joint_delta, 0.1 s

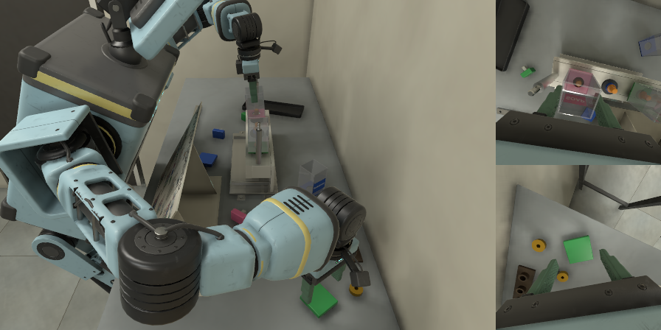R joints 129 54 -111 93 -84 77 -89, 540 -346 65, 0 0 -100, -81 -59 0, 78. L joints 148 61 -104 128 104 -88 66, 408 260 204, 11 0 -99, 0 -100 0, 57. Torso joints 396. Base. Camera 389 -760 690, 0 80 -60, 100 0 0

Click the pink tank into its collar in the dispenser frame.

L497502499505492504502489 B500500500
